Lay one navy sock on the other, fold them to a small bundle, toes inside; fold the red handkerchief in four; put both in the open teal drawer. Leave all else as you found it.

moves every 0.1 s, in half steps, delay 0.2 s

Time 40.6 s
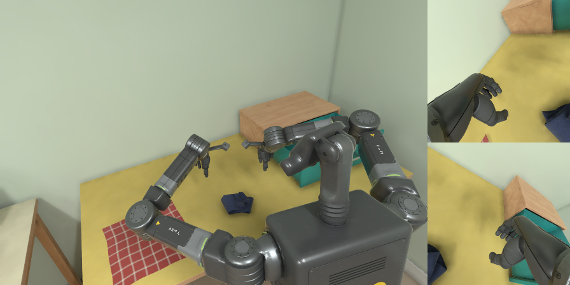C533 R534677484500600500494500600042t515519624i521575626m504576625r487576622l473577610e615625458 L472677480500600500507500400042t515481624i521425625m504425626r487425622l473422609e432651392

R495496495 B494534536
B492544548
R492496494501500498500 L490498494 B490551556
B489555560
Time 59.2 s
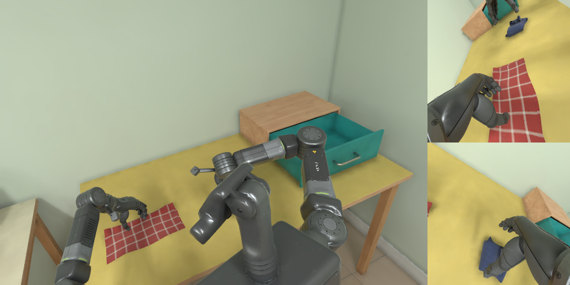C533 R491682456499600501496499600096t515488623i521606624m504606626r487606621l472603603e570630446 L406694430500600501428501430054t515488624i521419625m504419626r487419622l473417610e394661340

R556506495500512500500 L530508495500534500500
R538524497500508500500e533510492 L519520495500524500500
R520540497e512510497 L512528497
R505532497e502508501 L501522498500504500500
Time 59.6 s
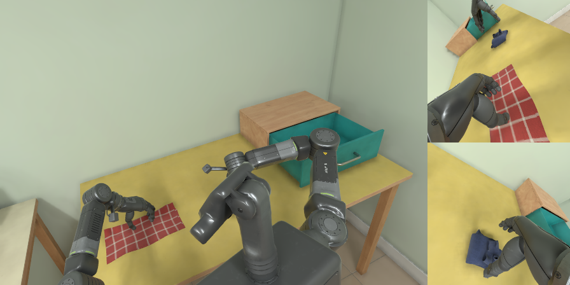C533 R502684456499600501504499600096t515488623i521606624m504606626r487606621l472603603e579632444 L411696429500600501414501449054t515488624i521419625m504419626r487419622l473417610e398662345

R501514498 L500510498
hold
hold
hold
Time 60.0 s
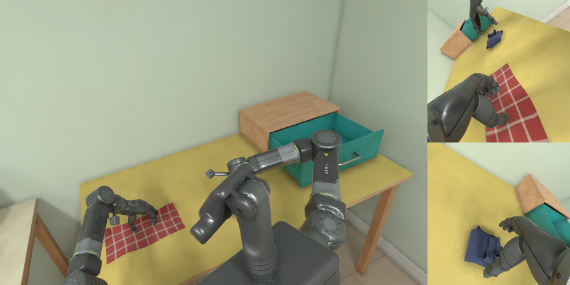C533 R503688456500600501504499600096t515488623i521606624m504606626r487606621l472603603e580633444 L412700429500600501413501451054t515488624i521419625m504419626r487419622l473417610e398663345

hold
hold
R497498497 L497500497
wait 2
R500496498
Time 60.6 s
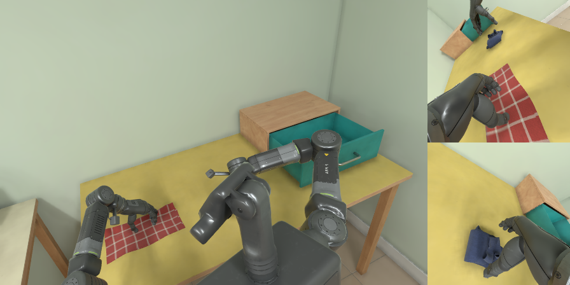C533 R502688456500600501504499600096t515488623i521606624m504606626r487606621l472603603e579633444 L411700429500600501413501451054t515488624i521419625m504419626r487419622l473417610e398664345

hold
hold
hold
hold
R500498498
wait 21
R502522500 L494504499
R504546501498502500500 L488512503498500499500
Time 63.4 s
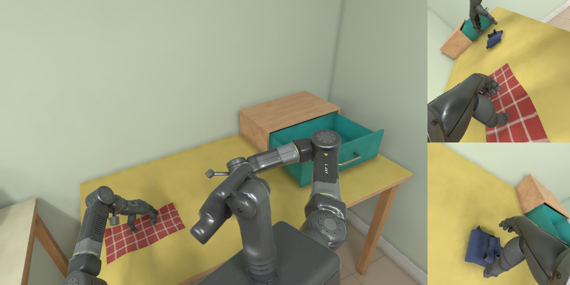C533 R502688456500600501504499600096t515488623i521606624m504606626r487606621l472603603e579633444 L411700429500600501413501451054t515488624i521419625m504419626r487419622l473417610e398664345

R504562501 L486520503
R504560501t500508502i500493502m500498500r500496500l500498501 L490522502e506500507
R502556500t500514502i500487502m500492500r500491500l500493504 L494524499
R501546498t500516501i500485501m500489500r500487500l500490505 L498520499
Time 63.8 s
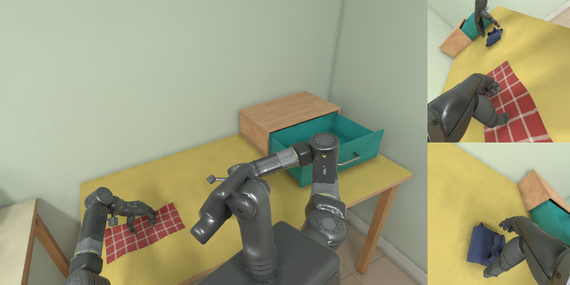C533 R503699457500600499505501600096t515489623i521604624m504606626r487605621l472602603e579638445 L409704430501600499413501451054t515488624i521419625m504419626r487419622l473417610e399664346

R499526496t500512500i500489500m500489500r500487500l500490504 L500514498
Rt500510500i500491500m500489500r500487500l500490503
R500500498t500512500i500489500m500488500r500487500l500490501
Rt500513500i500490500m500488500r500487500l500488500 Lm500499500
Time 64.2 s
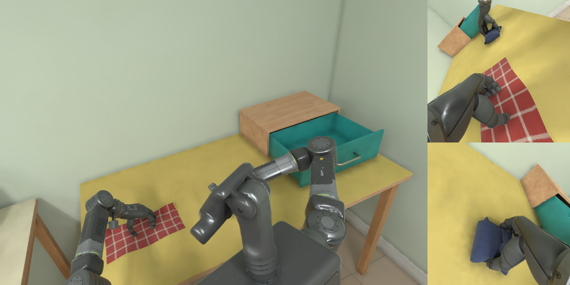C533 R503705457500600500505500600068t515507624i521588626m504592626r487589621l472589609e578640445 L409706430501600500413501451054t515488624i521419625m504419625r487419622l473417610e399665346

Rt500511500i500490500m500488500r500488500l500489500
Rt500509500i500488500m500488500r500488500l500488500
Rt500509500i500488500m500487500r500494500l500495500 Lt500497500i500502500m500501500r500502500
Rt500504500i500493500m500494500r500495500l500495500 Lt500494500i500505500m500505500r500505500l500503500
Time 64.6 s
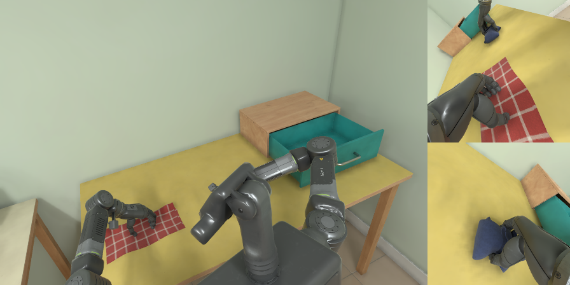C533 R503706457500600500505500600041t515520625i521574626m504577626r487573621l472574609e578640445 L409706430501600500413501451054t515488624i521419625m504419625r487419622l473417610e399665347

Rt500504499i500496499m500494499r500497500 Lr500505500
Rt501504499i500495499m500498499r500494500l500495500 Li500505500m500504500r500505500l500503500
Rt502515496i500490497m500495498r500493500l500494500 Lt500496500i500504500m500504500r500506500l500503500
Rt503524493i499486496m501494498 Lt500496500i500504500m500504500r500506500l500503500
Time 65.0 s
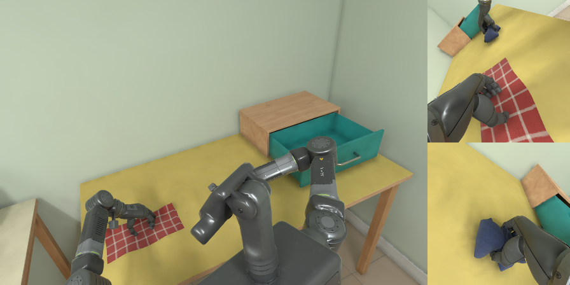C533 R503706457500600500505500600029t515524624i521567625m504568625r487567621l472569609e578640445 L409706430501600500413500451046t515485624i521423625m504423625r487424622l473420610e399665347

Rt502522493i499488496m501494498l500497500 Lt500496500i500504500m500504500r500506500l500503500
Rt502514495i500490497m500496499l500498500 Lt500496500i500504500m500504500r500506500l500503500
Rt501510497i500492498r500498500l500498500 Lt500495500i500504500m500504500r500506500l500503500
Rt501506499i500493499m500498500r500497500l500498500 Li500504500m500504500r500506500l500503500
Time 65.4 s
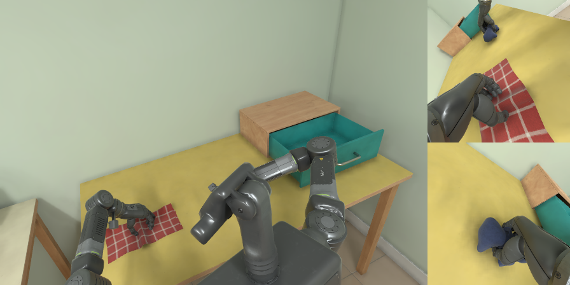C533 R503706457500600500505500600015t515534622i521563624m504565624r487562622l472564609e578640445 L409706430501600500413500451039t515482624i521428625m504428625r487432622l473424610e399665347

Rt501503499i499494499m500499500 Lt500495500i500504500m500504500r500506500l500503500
Rt501502500i500495499r501497500l501498500 Lt500495500i500504500m500504500r500506500l500504500
Rt500501500i500496499m500499500 Lt500495500i500504500m500504500r500506500l500504500
Rt500501501i500497500 Lt500495500i500504500m500504500r500506500l500505500
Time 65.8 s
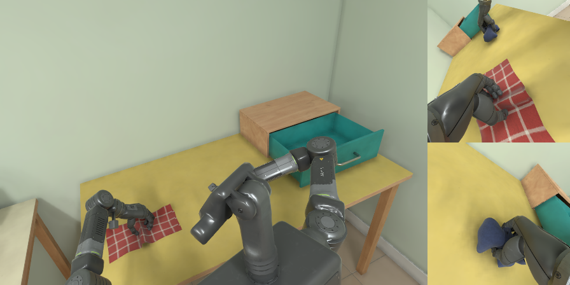C533 R503706457500600500505500600018t515531623i521563625m504564624r487560622l472562609e578640445 L409706430501600500413500451031t515479624i521433625m504433625r487439622l472428610e399664347

Rt500501500m500500501l500499500 Lt500495500i500504500m500504500r500506500l500505500
Rt500501500i500498500 Lt500495500i500504500m500504500r500506499l500506500
Ri500497500r500498500l500498500 Lt500494500i500505500m500504500r500506499l500506500
Rm500499500 Lt500494500i500505500m500504500r500506500l500506500
